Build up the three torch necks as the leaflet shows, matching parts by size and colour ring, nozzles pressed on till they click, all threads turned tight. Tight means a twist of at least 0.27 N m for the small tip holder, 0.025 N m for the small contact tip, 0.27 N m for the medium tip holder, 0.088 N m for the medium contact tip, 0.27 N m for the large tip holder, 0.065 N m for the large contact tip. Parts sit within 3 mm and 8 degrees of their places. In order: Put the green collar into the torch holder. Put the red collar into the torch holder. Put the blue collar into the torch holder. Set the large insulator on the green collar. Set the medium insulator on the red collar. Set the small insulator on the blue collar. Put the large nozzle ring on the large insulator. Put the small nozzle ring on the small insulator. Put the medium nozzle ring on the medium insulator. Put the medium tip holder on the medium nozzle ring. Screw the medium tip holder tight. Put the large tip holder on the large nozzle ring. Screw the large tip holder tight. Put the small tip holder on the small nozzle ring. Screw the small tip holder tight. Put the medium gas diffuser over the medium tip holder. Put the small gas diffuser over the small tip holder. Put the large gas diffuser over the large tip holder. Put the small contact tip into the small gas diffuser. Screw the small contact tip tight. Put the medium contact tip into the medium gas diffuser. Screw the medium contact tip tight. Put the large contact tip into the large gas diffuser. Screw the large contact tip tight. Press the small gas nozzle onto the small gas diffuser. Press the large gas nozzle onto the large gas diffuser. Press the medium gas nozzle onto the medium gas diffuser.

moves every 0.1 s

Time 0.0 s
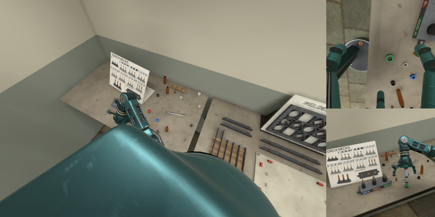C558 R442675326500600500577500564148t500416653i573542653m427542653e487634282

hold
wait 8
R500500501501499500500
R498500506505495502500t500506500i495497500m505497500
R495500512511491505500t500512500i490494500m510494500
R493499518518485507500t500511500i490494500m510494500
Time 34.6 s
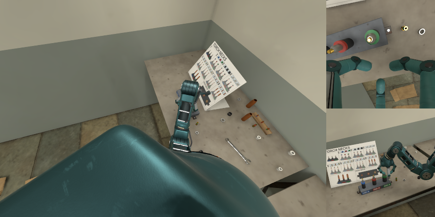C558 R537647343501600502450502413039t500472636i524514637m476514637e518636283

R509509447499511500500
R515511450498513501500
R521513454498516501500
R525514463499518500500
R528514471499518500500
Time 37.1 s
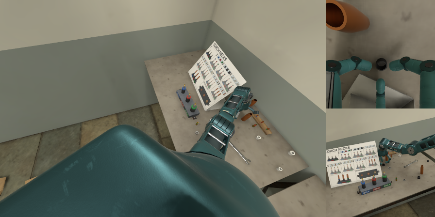C558 R618671347500600501402500479039t500472636i524514637m476514637e557609294

R499508499
R499516499t500503501i497499500m503499500
R499517499t500506501i495497500m504497500
R499511500t500505500
R500506500t500504500i495497500m504497500
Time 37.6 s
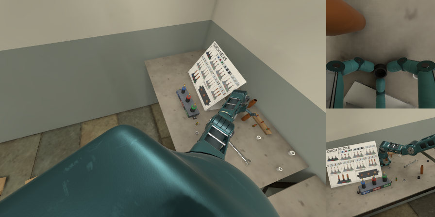C558 R617678347500600501402500479029t500477637i519511637m480512637e557609294

R500502500t500503500i495497500m504497500
Rt500503500i495497500m504497500
Rt500503500i495497500m504497500
R500499500t500500499i499499499m501499499
R499492499t500501498i497498497m503498497
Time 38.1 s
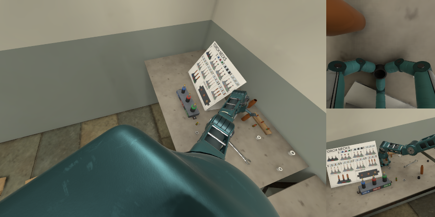C558 R617677347500600501402500479022t500479637i516509637m483510637e557609294

R496484498t500502498
R487480493499499499500
R476480487499498500500
R467483481500497500500
R461487478500497500500
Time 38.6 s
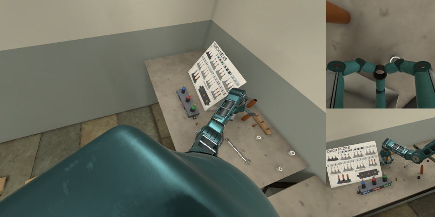C558 R606668340501600501403501476021t500480636i515509636m483510636e549622287

R456489481499495501500
R453486488499493501500
R453483496499492501500
R454480503499491501500
R456477509499489501500
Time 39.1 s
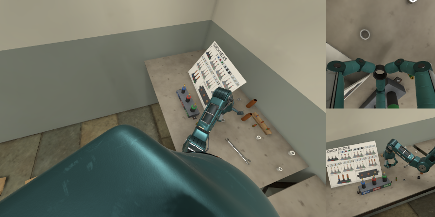C558 R584660337501600501407501464021t500480636i515509636m483510636e535633281

R458476514500488501500
R459476518500488501500
R460476520500488501500
R460478520499488501500
R461481520499488501500
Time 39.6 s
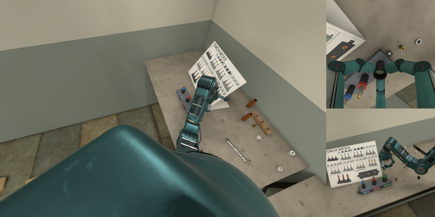C558 R561647346500600501417501444021t500480636i515509636m483510636e528631288

R468489517500490501500
R478501511500494501500
R489505505500497501500
R497503501
R500501500
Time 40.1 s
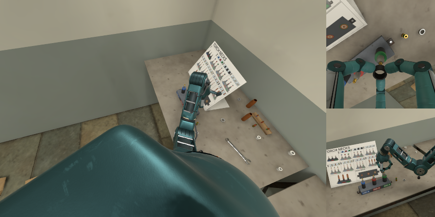C558 R551646351499600500423500436021t500480636i515509636m483510636e524630291

hold
hold
R500505500500500499500
R500514499
R500522499500500499500
R500526499t500501499i497498498m502498499
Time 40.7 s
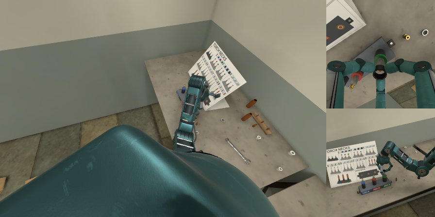C558 R551650351500600500423500436021t500480636i515509636m483510636e523632288

R500523500i499499499m501499499
R500516500t500499500i500500501m499500500
R500508500i501501500
Rt500498500i502501500m499501500
Rt500497500i502501500m498501500
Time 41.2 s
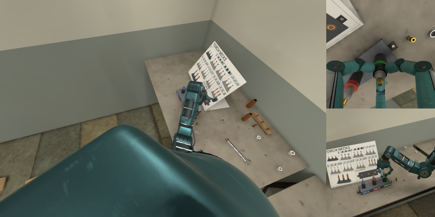C558 R551658351501600500423501436024t500478636i516509636m482510636e522634285

Rt500496500i503502500m497502500
Rt500496500i507504500m494503500
Rt500498500i508504500m494503500
Ri507504501m496503501
R500494500i502501501m499501501
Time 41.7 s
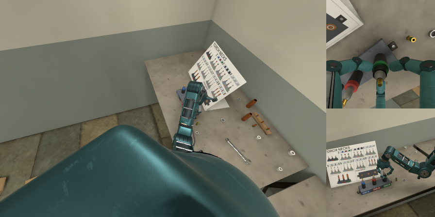C558 R551659351501600500423501436037t500474636i524514636m476514636e522635285

R500484500i499499500
R500478497500501500500i498499500m501499500
R500477491500503500500
R502484479500507500500
R503495463500511500500
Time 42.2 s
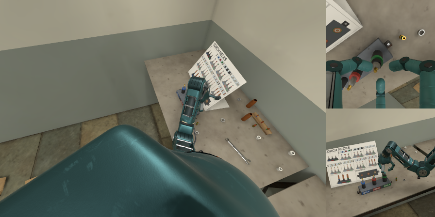C558 R551649348501600501421501438036t500474636i523513636m477513637e522633286

R503505453500514500500
R504510450499516500500
R504512450499516500500
R503514450499516501500
R503516450499516501500
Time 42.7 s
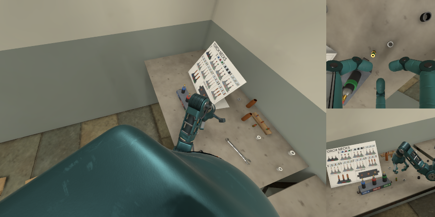C558 R553653323501600501408501462036t500474636i523513636m477513637e520642269

R504517450499516500500
R504517451499515500500
R503517452499515500500
R503519454499515500500
R503522456499514500500
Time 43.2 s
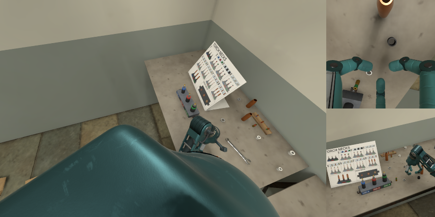C558 R555663294500600501400500493036t500474636i523513636m477513637e513647247

R502522465500511500500
R501519478500507500500
R501513490
R501506497499501500500
hold
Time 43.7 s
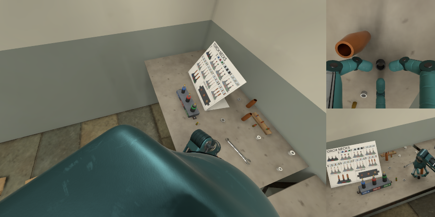C558 R555672283500600501400500505036t500474636i523513636m477513637e506648237

hold
R499501501
R499508500
R500515500t500502500i498499500m502499500
R500515500t500504500i496498500m504497500
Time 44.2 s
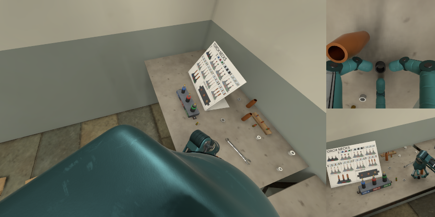C558 R555675283500600500400500505035t500474636i523513636m477513636e505647235

R500511500i496498500
R500506500t500504500i496498500m504497500
Ri496498500m504497500
Rt500503500i496498500m504497500
Rt500503500i496498500m504497500
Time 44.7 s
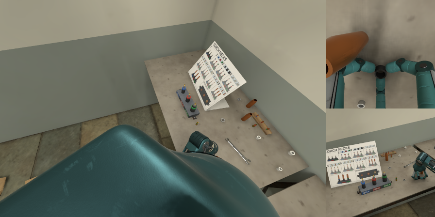C558 R555678283500600500400500505022t500480636i517510636m484509637e504647234

Rt500504500i496498500m505497500
R500493501t500499500i499500500m501500500
R500484503t500501498i497498497m503498497
R499475513500497500500
R496468525500493500500t500503498i496498497m504498497
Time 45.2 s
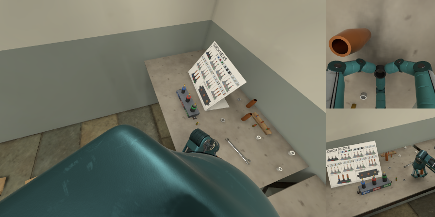C558 R555672286500600500400500503019t500481636i515509636m486508636e507648238

R495468536500491500500t500503499
R494472544500490500500i497498499
R494476548499489500500
R494478549500490500500
R493481549500491501500
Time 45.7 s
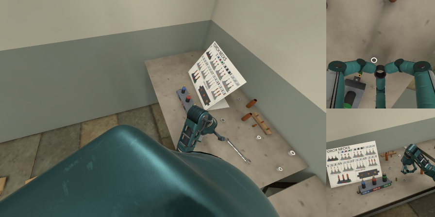C558 R552657309501600500401501485018t500481636i515509636m486508636e517645262

R493483549500492501500
R494484551501493500500
R494485551501493500500
R494486551501493500500
R494486551501494500500
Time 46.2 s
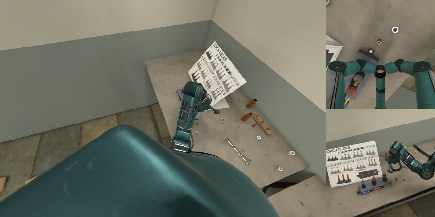C558 R549648336500600499404500471018t500481636i515509636m486508636e520635284

R494487551501494500500
R495489552501494500500
R495492552501495500500
R494495550501495500500
R495501540501495500500
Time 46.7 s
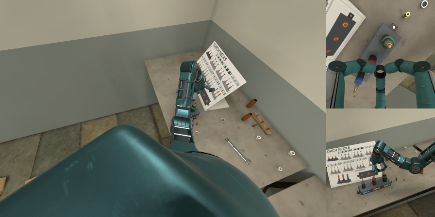C558 R546643364500600499408500461018t500481636i515509636m486508636e520620303

R497508526
R499508513502499500500i496497498m503498499
R500504504
hold
hold
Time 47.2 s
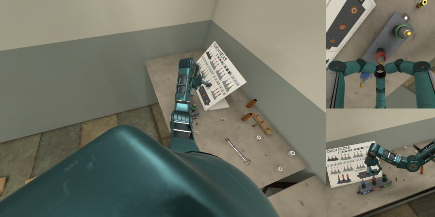C558 R545646372500600500409500458018t500481636i515508636m486508637e519617306

R500509500500500500500
R500518499499500501500
R500524499
R500525499t500502499i498498498m503498498
R500520499t500501500i499499500m501499500
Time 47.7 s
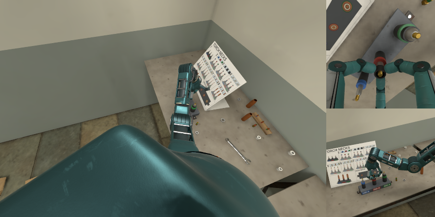C558 R545655372499600499409499459018t500481636i515508636m486508637e519620303

R500512500t500499500i501500500m499500500
R500506500t500498500i501501500m499501500
Rt500498500i502501500m498501500
Rt500497500i502501500m497502500
Rt500495500i506503500m493504500
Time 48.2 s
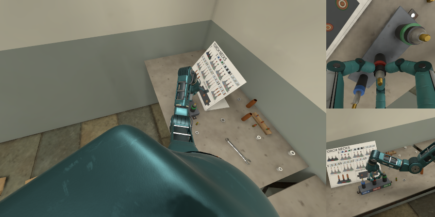C558 R545658372499600500409499458023t500479636i516510637m484509637e519621303

Ri506504500m493504500
Rt500499500
R500498500i501501500m499501500
R500489500
R501479499
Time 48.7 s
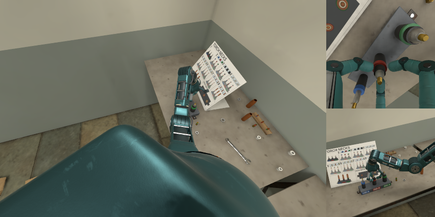C558 R545657371499600499409499458033t500476636i522513636m478513637e519620303

R503473493
R505472483500502500500
R510481468500504500500
R514492455500505500500
R516499449499505500500
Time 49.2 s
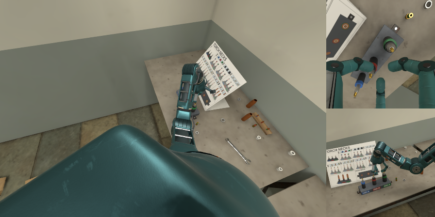C558 R549646359500600501407500463033t500476636i521512636m478513636e521625298

R518503448499506500500
R520505449499507500500
R522506451499508500500
R523507452499509500500
R525507452499509500500
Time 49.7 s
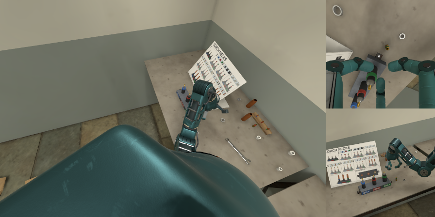C558 R559648332500600501403500476033t500476636i521512636m478513636e525635282

R526507453499509500500
R526507454499510500500
R527507454499510500500
R528507455499510500500
R528507456499511500500
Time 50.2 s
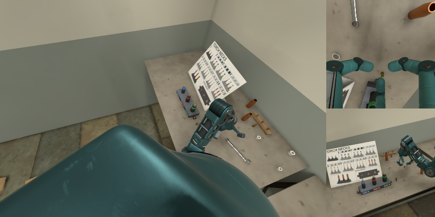C558 R574652306499600500400499494033t500476636i521512636m478513636e529641268

R528507456500511499500
R528507455500510499500
R528507455499511499500
R528507456499511500500
R528507456499511500500
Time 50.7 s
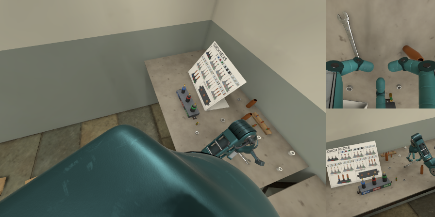C558 R587655284499600501401499513033t500476636i521512636m478513636e532643257

R528508456499510499500
R528509456499510499500
R527511456500511499500
R527513456500511499500
R526518459499510499500
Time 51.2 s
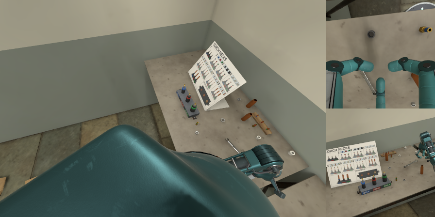C558 R604661258500600501406499534033t500476636i521512636m478513636e537643249

R523522464499508499500
R516523476500506499500
R508520488
R503512496
hold
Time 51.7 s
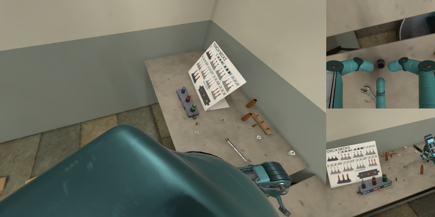C558 R611671246500600501409500542033t500476636i521512636m478513636e537643245

R499500501499500500500
hold
hold
R500508500
R500516499t500503500i498499500m502499500
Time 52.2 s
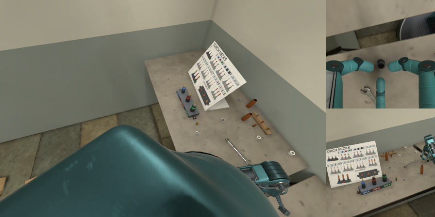C558 R611672246500600500409500542033t500476636i521512636m478513636e536643245

R500516499500501500500t500505500i496498500m504498500
R500512500i496498500m504498500
Rt500504500i496498500m504497500
R500502500t500503500i496497500m504497500
Rt500503500i496498500m504497500
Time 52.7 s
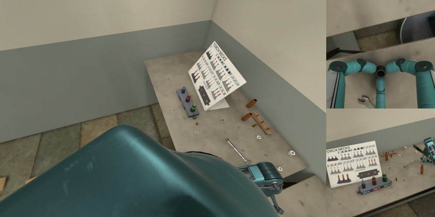C558 R611678246500600500410500543022t500481636i517510636m483510637e534644245

Rt500503500i496497500m504497500
Rt500504500i496497500m504497500
R499495501500499500500t500499500i499499499m501499499
R498487503t500501498i497498497m503498497
R494480513500495500500
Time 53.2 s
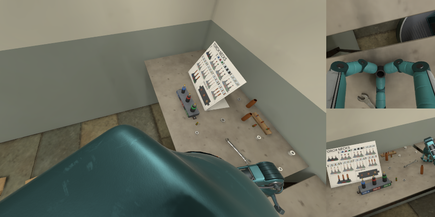C558 R611677246500600500409500542016t500483637i514508637m486508637e535644245

R486477527500490500500
R480479538500486500500
R477482543500484500500
R476485545500483501500
R476487546500483501500
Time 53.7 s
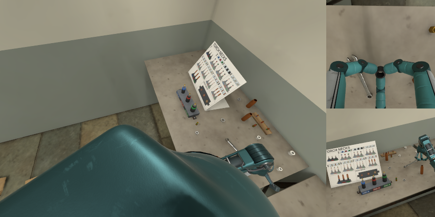C558 R602666264501600499402501521015t500484636i513508636m487508636e532644250

R476488547501483501500
R476489547501482501500
R475489547501482501500
R475489547501483500500
R476488546500483500500
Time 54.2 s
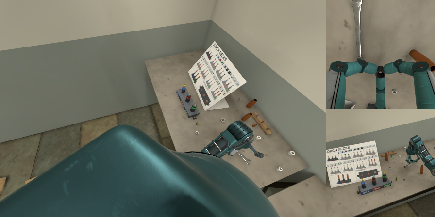C558 R587659292501600500401501485015t500484636i513508636m487508636e530643258

R476489546500483501500
R476489547501483501500
R476489547501482501500
R476488546501482500500
R476489546500483500500
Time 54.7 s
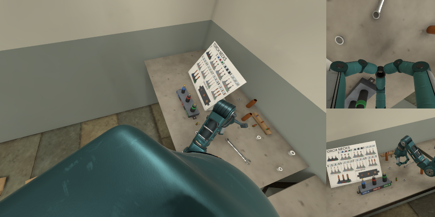C558 R576653315500600500410500457015t500484636i513508636m487508636e530640270

R476489547500483500500
R476489547501484501500
R476489547501484501500
R477490547501484500500
R477490547501485500500
